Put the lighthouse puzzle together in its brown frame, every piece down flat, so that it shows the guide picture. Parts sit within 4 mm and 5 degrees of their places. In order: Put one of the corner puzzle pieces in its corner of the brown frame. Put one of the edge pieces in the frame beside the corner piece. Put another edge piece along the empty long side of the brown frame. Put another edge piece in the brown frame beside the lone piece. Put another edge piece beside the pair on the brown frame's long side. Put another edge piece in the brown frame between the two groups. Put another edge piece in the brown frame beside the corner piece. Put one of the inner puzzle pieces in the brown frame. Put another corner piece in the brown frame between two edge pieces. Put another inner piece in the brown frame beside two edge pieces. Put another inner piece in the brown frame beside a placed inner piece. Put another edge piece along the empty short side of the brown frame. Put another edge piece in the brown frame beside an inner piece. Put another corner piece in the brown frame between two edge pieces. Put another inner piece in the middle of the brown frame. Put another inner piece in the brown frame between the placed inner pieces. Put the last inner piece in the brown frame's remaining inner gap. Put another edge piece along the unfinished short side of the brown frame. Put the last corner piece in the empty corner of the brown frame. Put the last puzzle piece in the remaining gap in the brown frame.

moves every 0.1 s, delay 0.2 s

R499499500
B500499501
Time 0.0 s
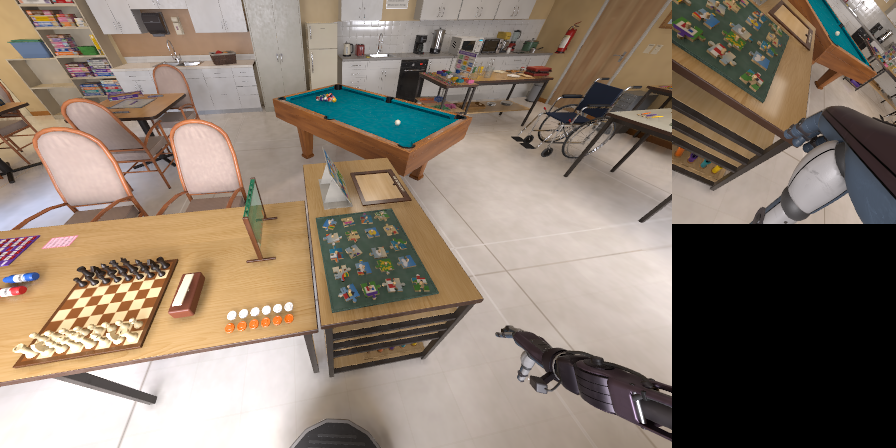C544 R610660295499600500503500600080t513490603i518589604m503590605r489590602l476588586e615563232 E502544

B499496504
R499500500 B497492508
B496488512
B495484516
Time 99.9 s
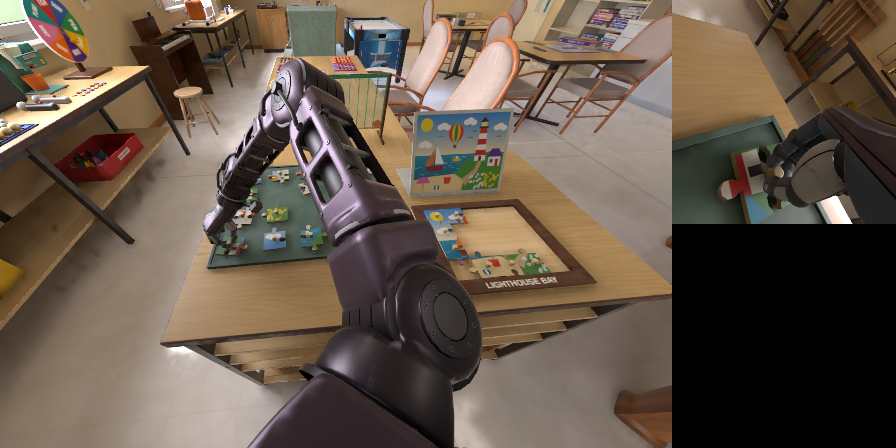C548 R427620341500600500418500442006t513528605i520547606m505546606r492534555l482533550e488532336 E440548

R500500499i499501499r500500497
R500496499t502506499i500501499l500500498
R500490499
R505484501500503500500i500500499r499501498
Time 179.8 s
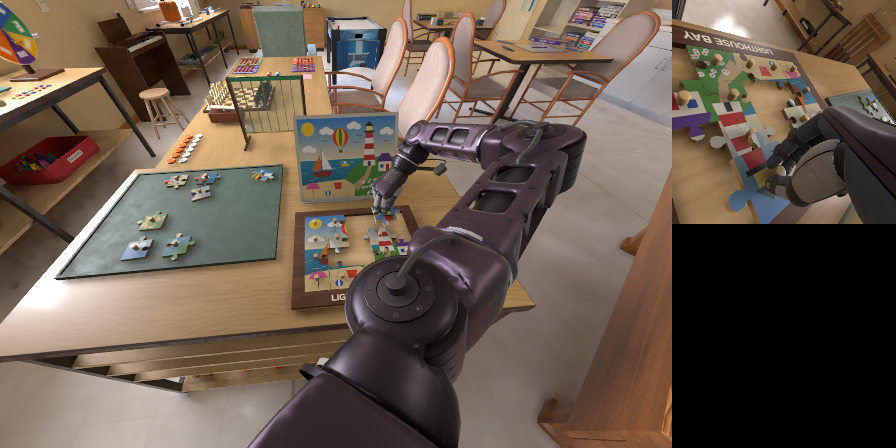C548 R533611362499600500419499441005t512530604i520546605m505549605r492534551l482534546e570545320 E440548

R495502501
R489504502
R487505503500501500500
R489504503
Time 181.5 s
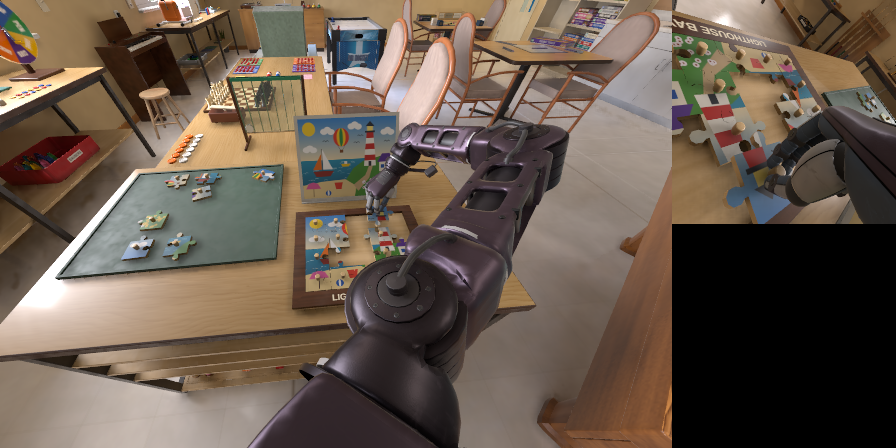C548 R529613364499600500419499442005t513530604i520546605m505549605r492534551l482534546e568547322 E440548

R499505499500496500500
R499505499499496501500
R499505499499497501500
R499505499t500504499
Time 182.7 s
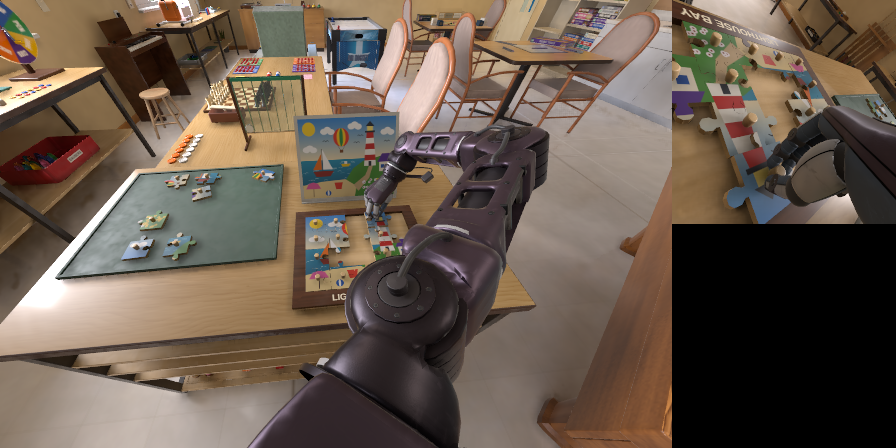C548 R528619364498600498423497436005t513530604i520546605m505549605r492534551l482534546e565549325 E440548

hold
hold
Rt500503499
Rt500502500i500499500m500499500
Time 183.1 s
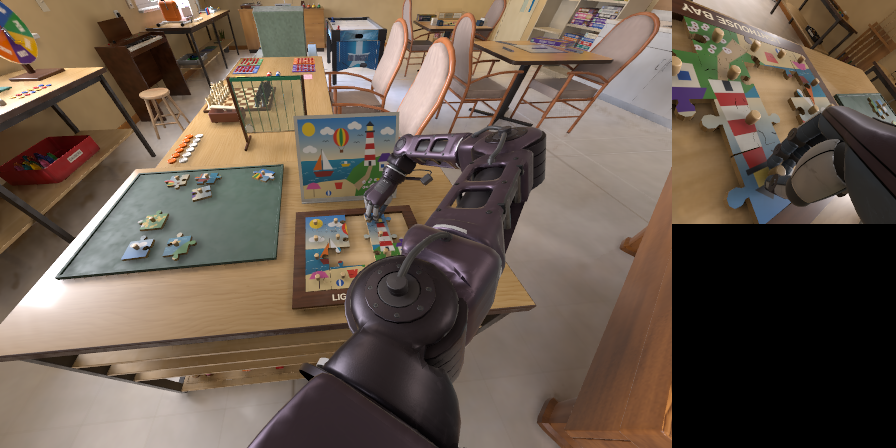C548 R528620364498600498423497436006t513529605i520547606m505549605r492534551l482534546e565549325 E440548

Rt500499500i500501500m500501500
Rt500498500i500502500m500503500
R499499500t500496500i500505500m500505500
Rt500489500i500514500m500511500r500500501l500500501
R499497499r500499502l500499502
R499491499r500499503
R500486499l501499502
R500486499r500500502
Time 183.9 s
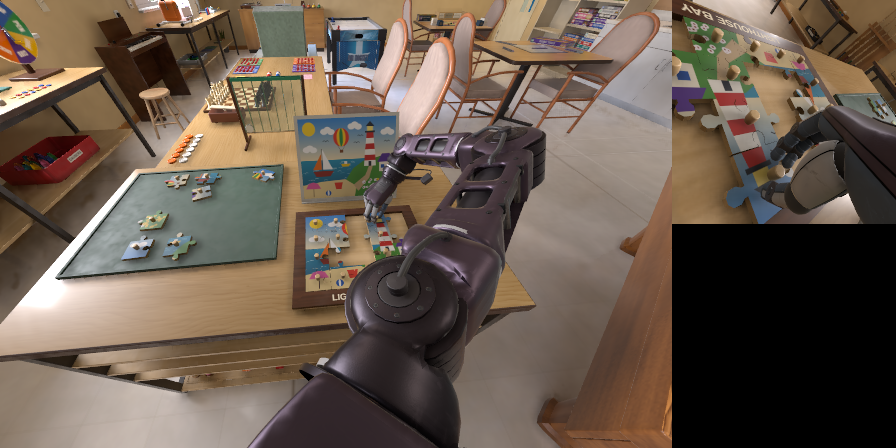C548 R528620364498600498423497436026t512520605i520558606m505559605r492534552l482534547e565549325 E440548

R499487499l500500501e501494498
R499483499r500500501l500500501e498486500
R499479500r500500501l500500501e496481501
R499483499e496482500
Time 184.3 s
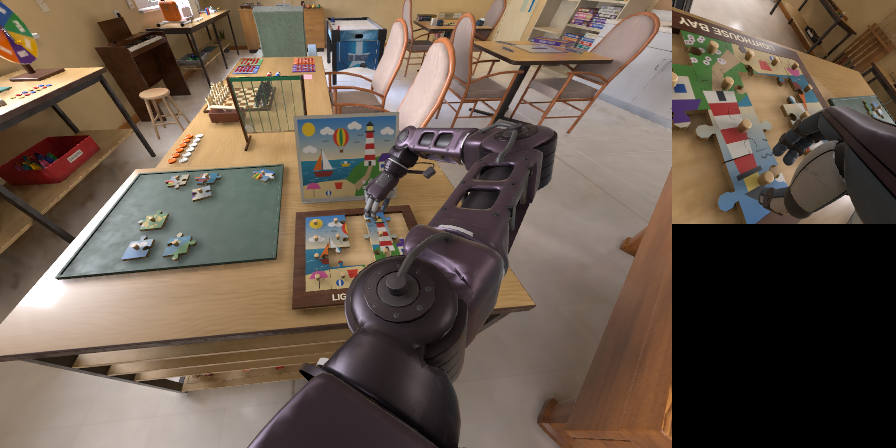C548 R529614364498600499423498436031t512518605i520561606m505561605r492534554l482533549e566547324 E440548

R498489499e497489500
R498494500e498495500
hold
hold
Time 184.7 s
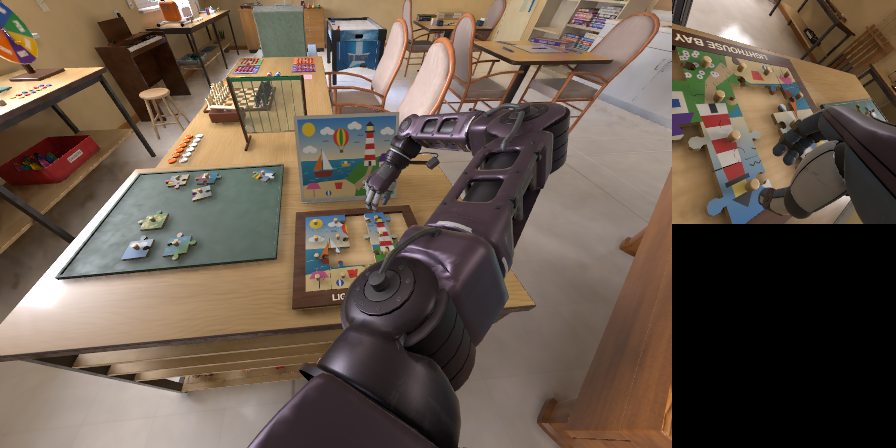C548 R529608364498600499423498436031t512518605i520561606m505561605r492533555l482533550e565540324 E440548

hold
R499500499 B501502498
B506507494
B512514487
B519521480
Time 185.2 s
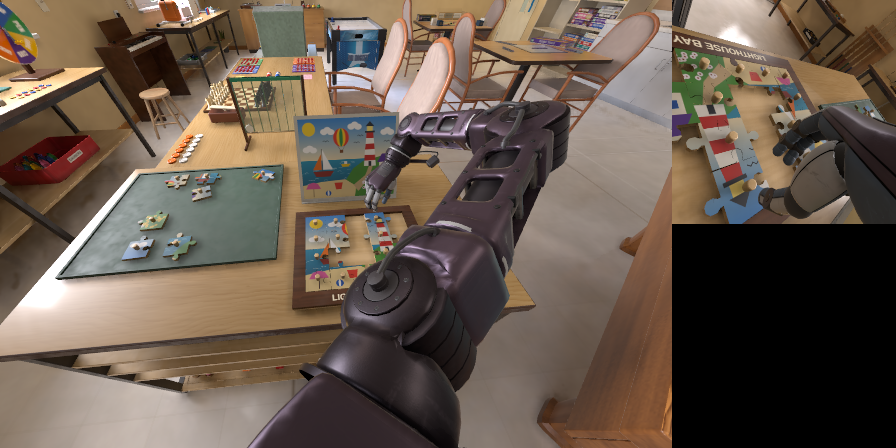C548 R528607364498600498423497436031t512518605i520561606m505561605r492534555l482533550e565540324 E440548

B525528473
B531534468
B535538463
B539542459
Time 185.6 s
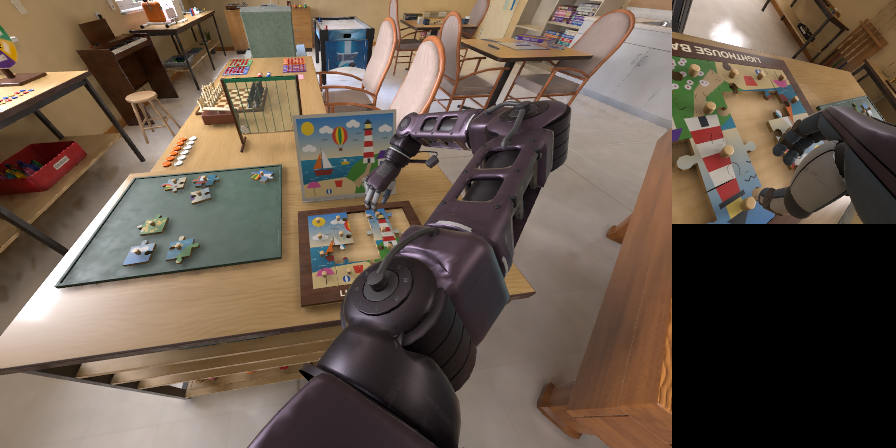C548 R528607364498600498423497436031t512518605i520561606m505561605r492534555l482533550e564540323 E440548

B543546455
B545548453
B546549451
B546549451
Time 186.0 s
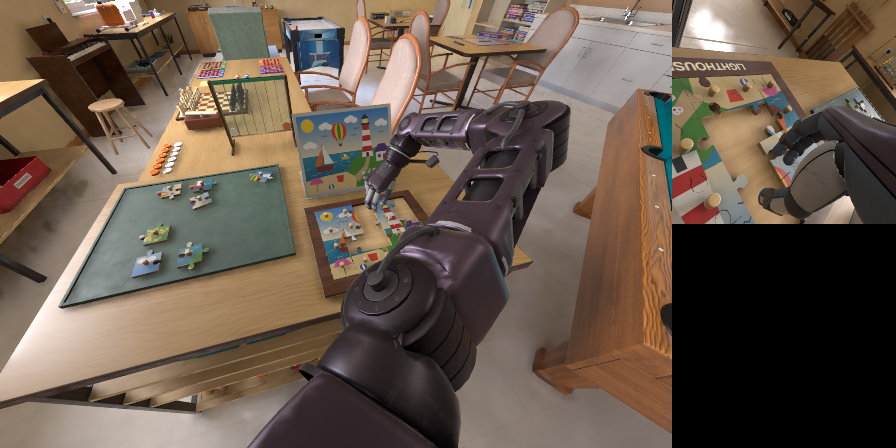C548 R528607364498600498423497436031t512518605i520561606m505561605r492534555l482533550e564540324 E440548

B546549452
B544548454
B542545456
B537541460
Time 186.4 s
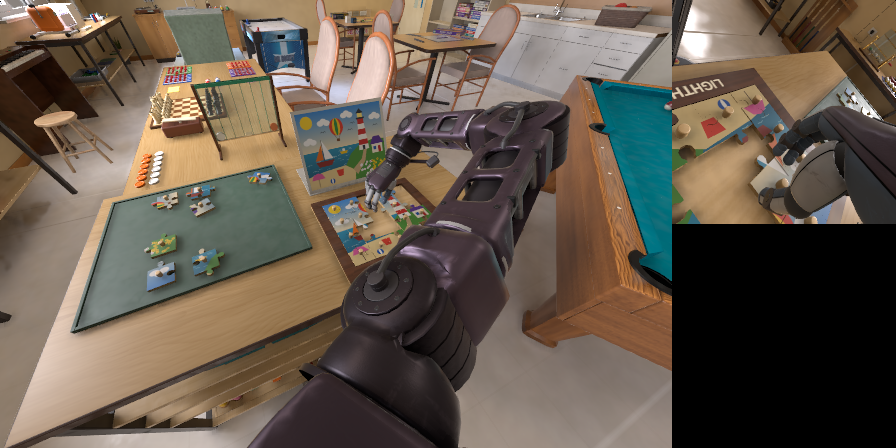C548 R528607364498600498423497436031t512518605i520561606m505561605r492534555l482533550e565540324 E440548

B534537464
B528531470
B523525476
B516519482
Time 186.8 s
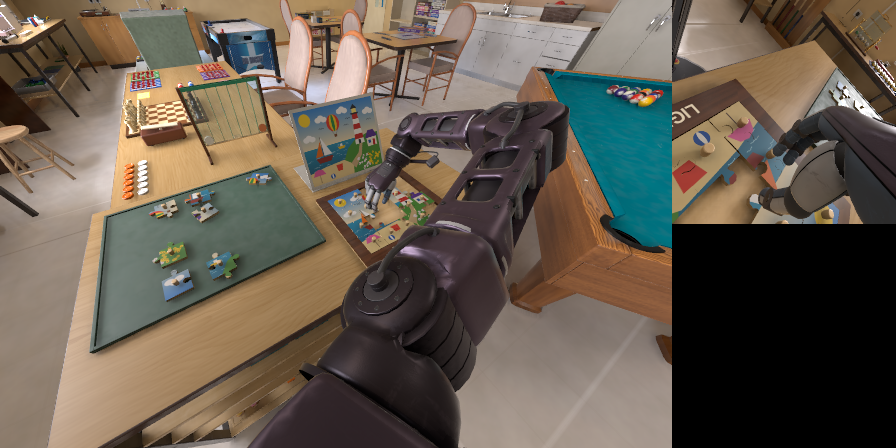C548 R529607364498600498423497436031t512518605i520561606m505561605r492534555l482533550e565540324 E440548

B510511489
hold
hold
hold
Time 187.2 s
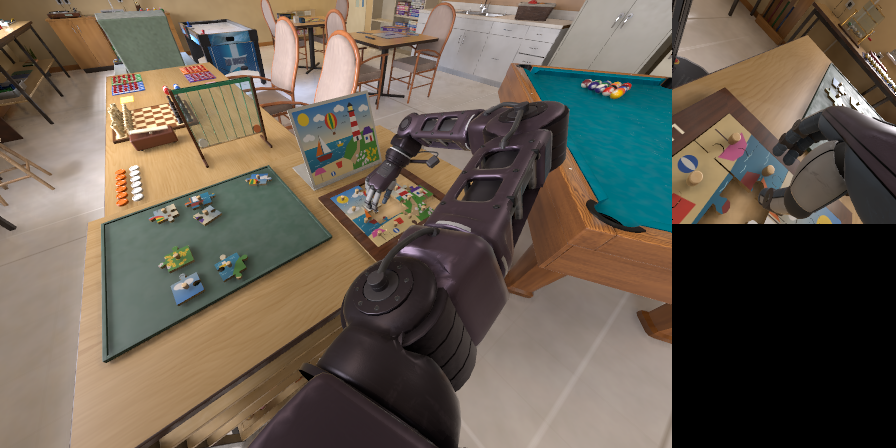C548 R529607364498600498423498436031t512518605i520561606m505561605r492534555l482533550e565540324 E440548

hold
hold
hold
hold
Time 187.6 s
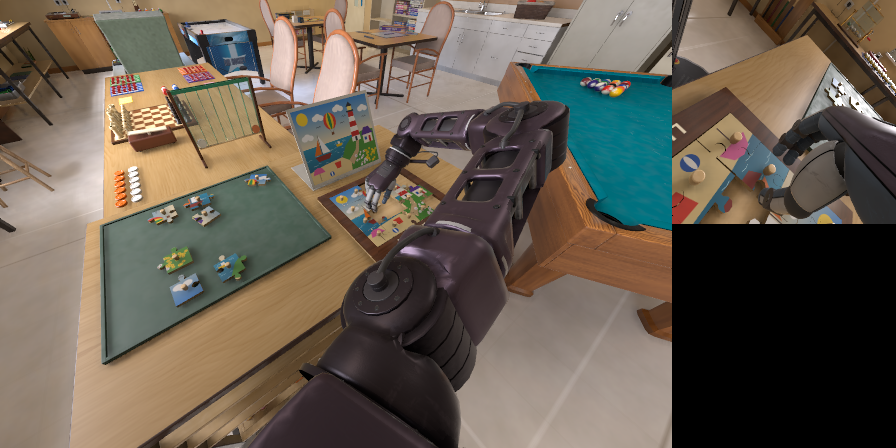C548 R528607364498600498423497436031t512518605i520561606m505561605r492534555l482533550e564540324 E440548

R498500499
R492500498500502500500
R485500496500506500500
R472500493500511500500
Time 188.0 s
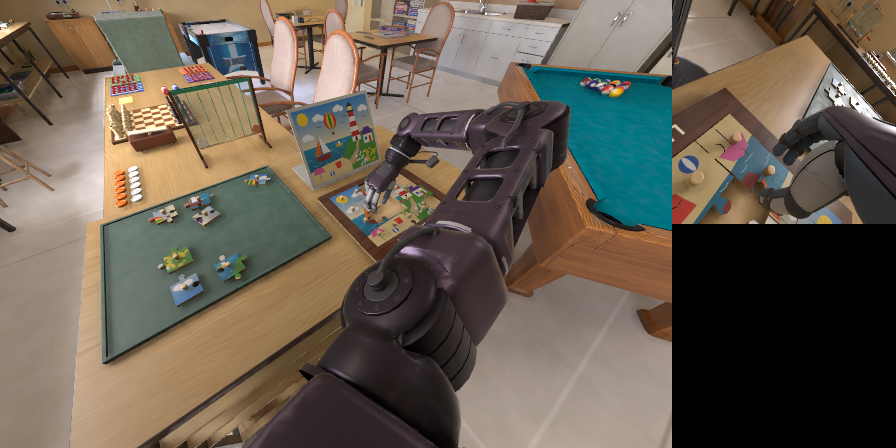C548 R528607364498600498423497437031t512518605i520561606m505561605r492534555l482533550e565540324 E440548

R461501490500514499500
R455501488500516499500
R453501488500518500500
R452501488500518501500
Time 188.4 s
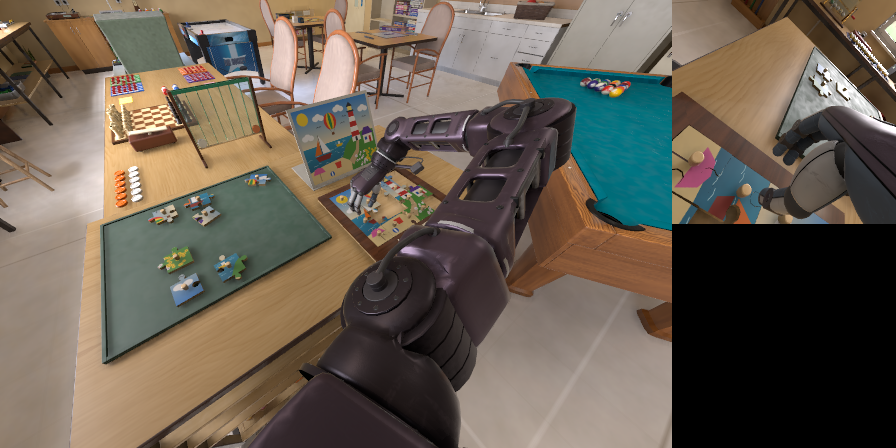C548 R516608361499600498414498450031t512518605i520561606m505561605r492534555l482533550e565539323 E440548

R452501488500518501500
R451501488501518500500
R451501487501518500500
R451501487500518500500
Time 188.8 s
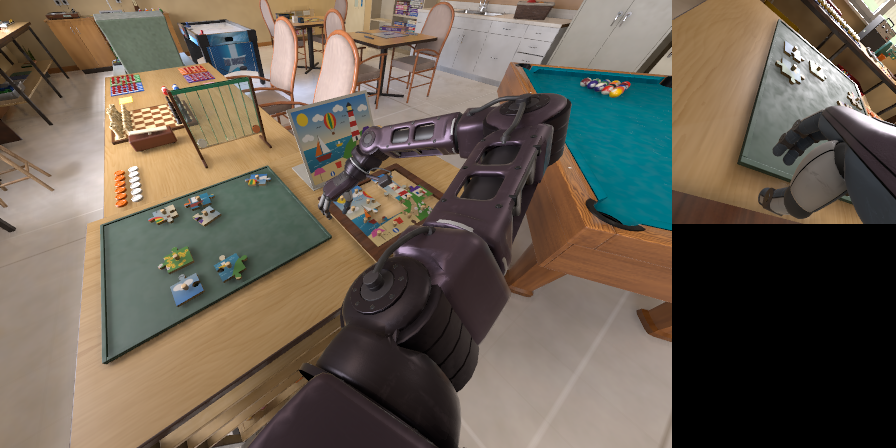C548 R497609356499600498404499473031t512518605i520561606m505561605r492534555l482533550e563538325 E440548

R452502488500518500500
R451502487500518500500
R450501487500518501500
R451501487500518501500
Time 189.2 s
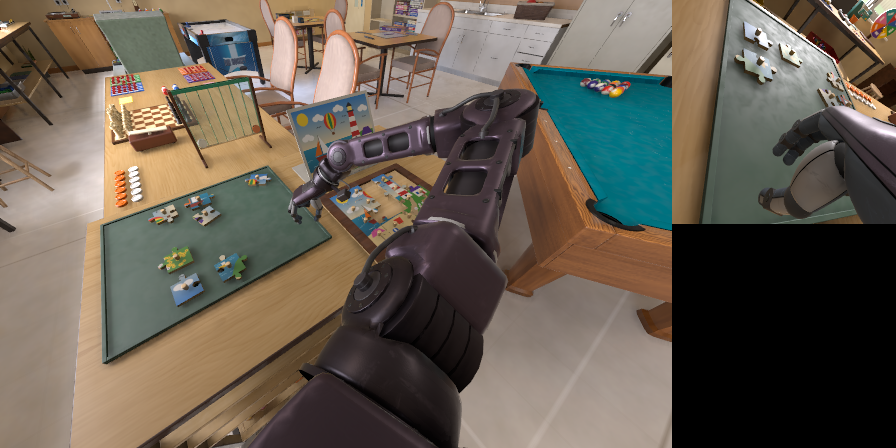C548 R477610351500600499400500499031t512518605i520561606m505561605r492534555l482533550e557538330 E440548

R452502488501518501500
R452502489501519500500
R451501489501519500500
R451501489501519500500
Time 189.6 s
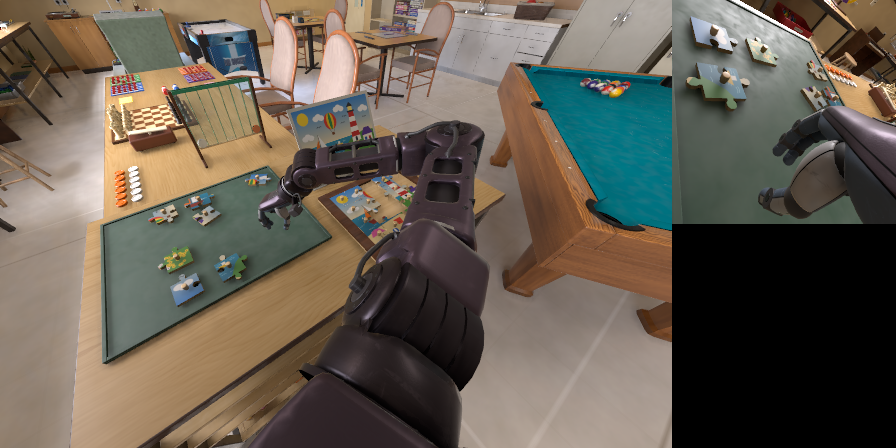C548 R458610346500600499403500524031t512518605i520561606m505561605r492534555l482533550e548552337 E440548

R451501488501519500500e443548502
R452501487501518500500e442528501
R452501487501518500500e442511501
R452502486501518500500e441492503
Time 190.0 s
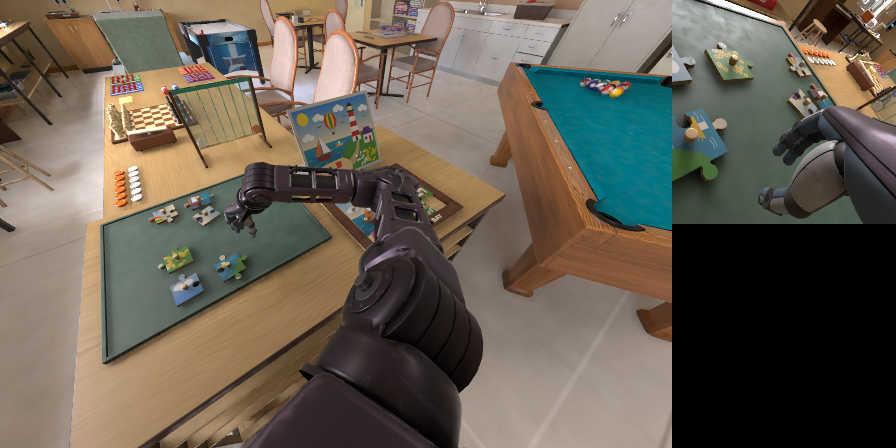C548 R438611342499600499413500549031t512518605i520561606m505561605r492534555l482533550e528577339 E440548

R452502486501518499500e442474504
R453501487500518499500e442463501
R454500488500517500500e443462495
R458501489501516500500e448469489
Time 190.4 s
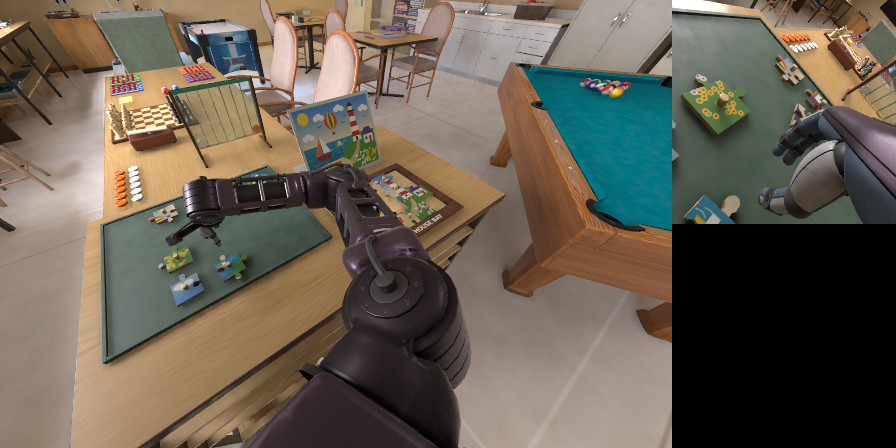C548 R418612337500600499428501569031t512518605i520561606m505561605r492534555l482533550e504575340 E440548

R464500491501514500500e455478485
R474500493501511501500e466485486
R483499495501507501500e479491490
R493499496e490496495
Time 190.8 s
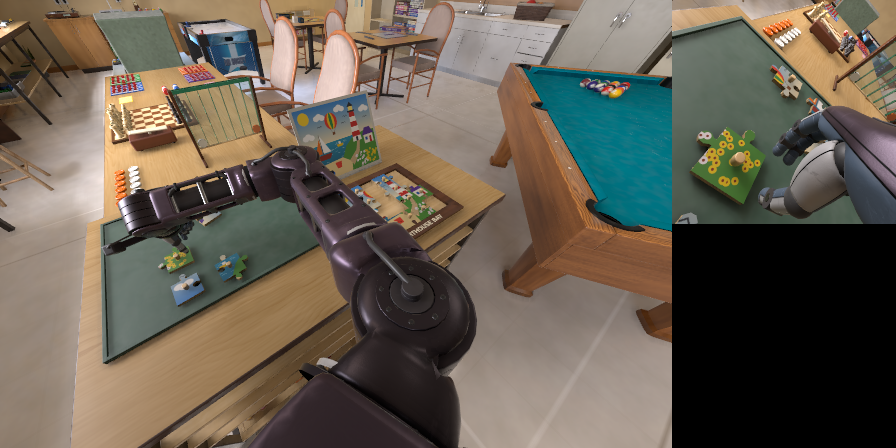C548 R402612333501600500445501583031t512518605i520561606m505561605r492534555l482533550e481563336 E440548

R498499498
R500500499500500500500
hold
hold
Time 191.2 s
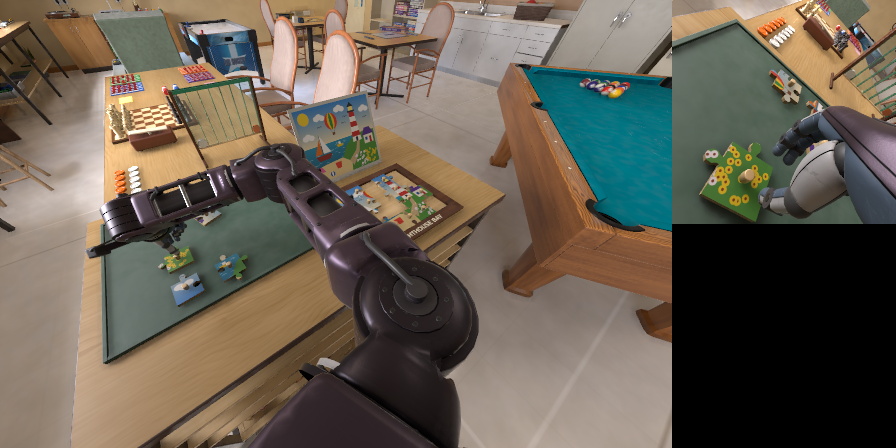C548 R398612332500600500448500586031t512518605i520561606m505561605r492534555l482533550e476560333 E440548

hold
R501499498
R502499498
hold
hold
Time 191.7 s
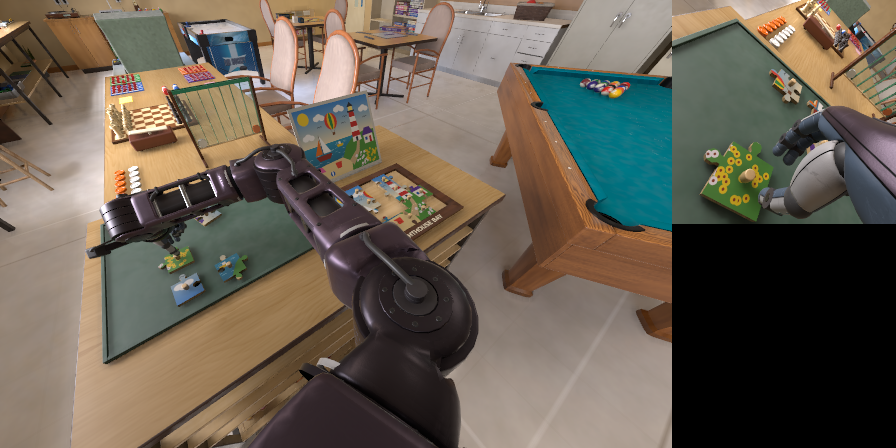C548 R399613332500600500448500586031t512518605i520561606m505561605r492534555l482533550e476560333 E440548

hold
R497505495t500506500i500494500m500495500e494497497
R493511492e492497495
R493515492i500494500m500495500e490496494
R496515495t500505500i500494500m500495500e491496495
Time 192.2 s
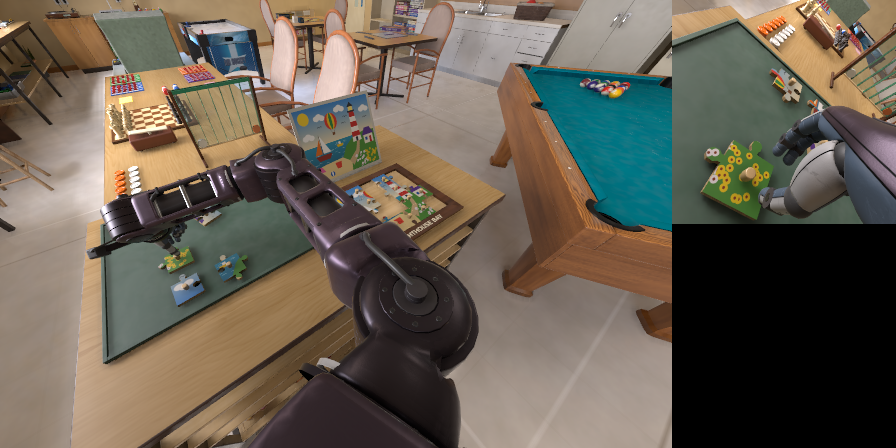C548 R398613331500600500448500586029t512519605i520560606m505560605r492534555l482533550e475560333 E440548

R498512497t500504500i500494500m500495500e495496497
R500508498t500505500i500494500m500495500e499498499
Rt500505500i500494500m500495500e498499499
Rt500505500i500494500m500495500
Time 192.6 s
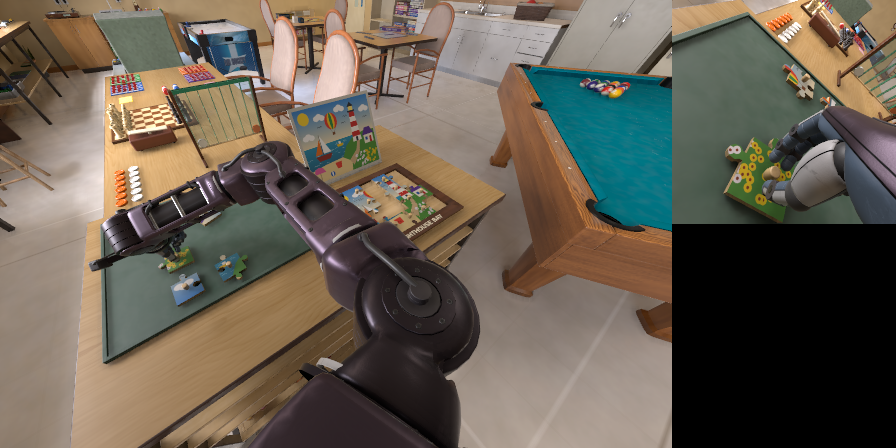C548 R396619330500600500448500586014t513525605i520552606m505553605r492534555l482533550e472558331 E440548

Rt500505500i499493500m500495500
Rt500502499i499497499m500499499
Rt501506498i499497498m500498498r500500499l500500499
Ri499499499r500500498l500500498
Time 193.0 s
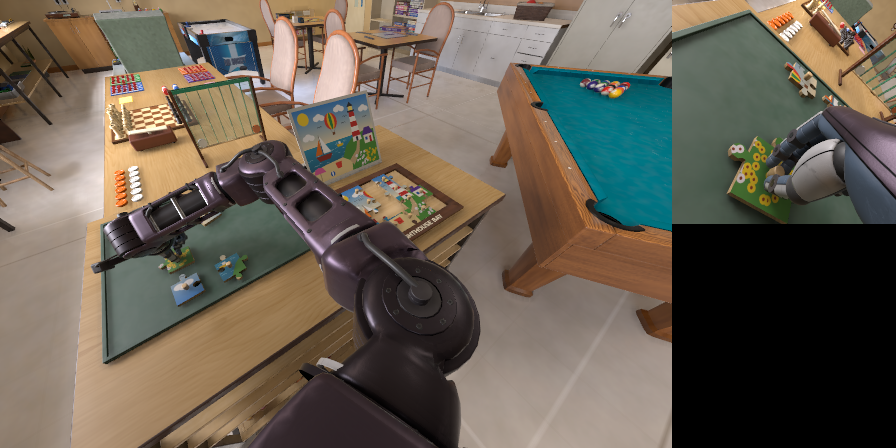C548 R396620330500600500448500586005t513529605i521546606m505549606r492534555l482533550e471558331 E440548

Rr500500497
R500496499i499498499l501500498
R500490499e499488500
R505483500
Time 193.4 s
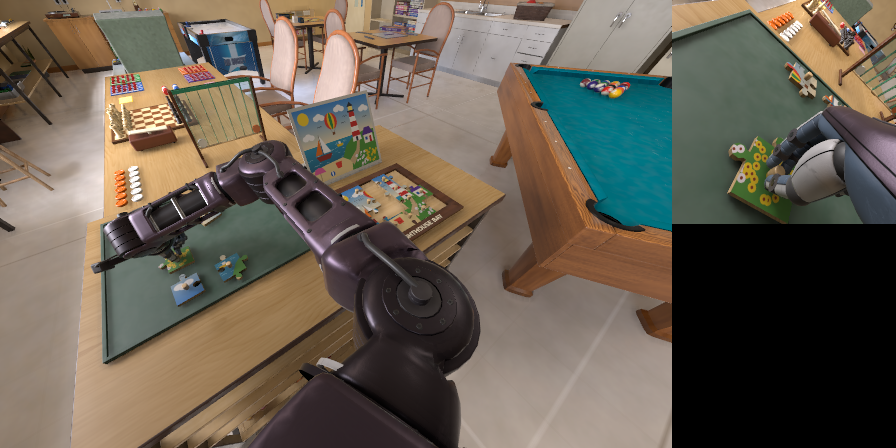C548 R396620330500600500448500586005t513530605i520547606m506549605r492534553l482533548e471558331 E440548

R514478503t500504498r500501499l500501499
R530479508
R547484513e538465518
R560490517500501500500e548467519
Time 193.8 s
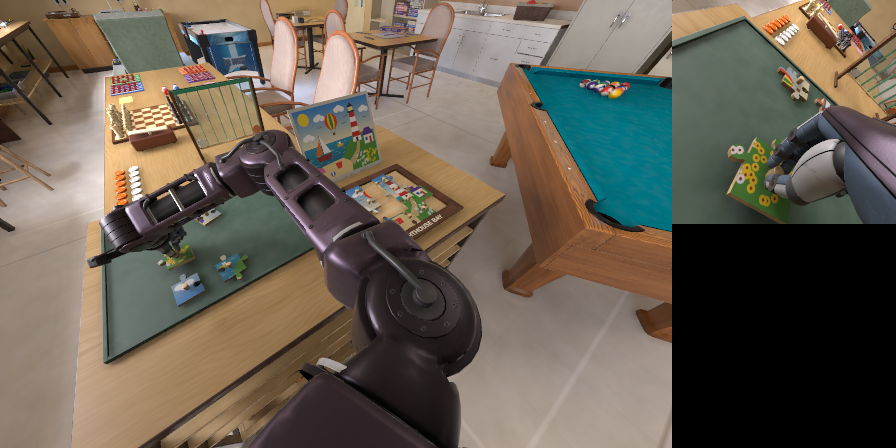C548 R399615330500600500448500586005t513530604i520546605m506549605r492534552l482533547e474553333 E440548

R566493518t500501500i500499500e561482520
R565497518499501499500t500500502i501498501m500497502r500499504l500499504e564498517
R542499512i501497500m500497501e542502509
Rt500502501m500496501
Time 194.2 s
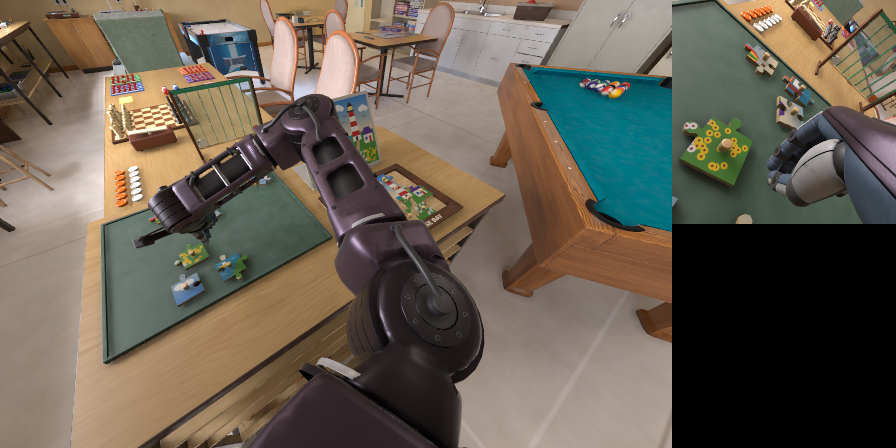C548 R421610337499600501449499586000t513534603i519544605m505547604r492534551l482534546e493543341 E440548

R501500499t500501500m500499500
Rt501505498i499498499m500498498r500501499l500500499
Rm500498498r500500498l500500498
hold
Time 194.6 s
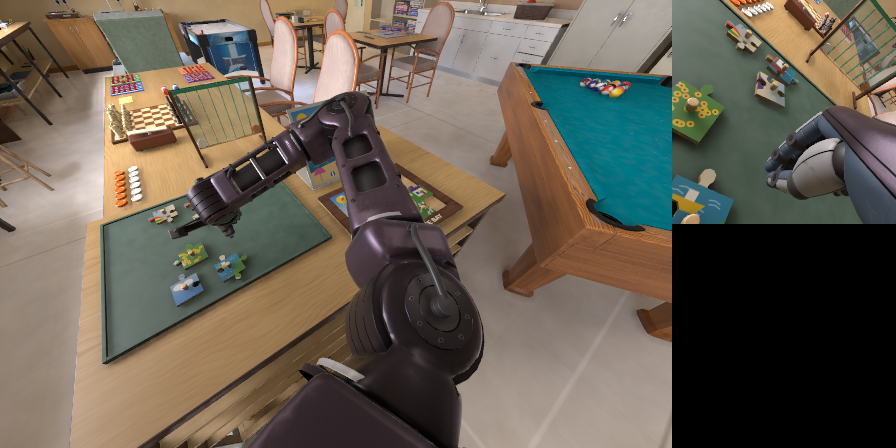C548 R431610340500600500449500586000t513534605i521542605m506543606r492533555l482533550e504544343 E440548

R495501497t500501499i500501500m500501500
R486503495t500492500i502509501m500509501r500500501l500500501
R472503491500501500500t500485501i500519502m500516501
R460502487t500484501i500516500m500516501
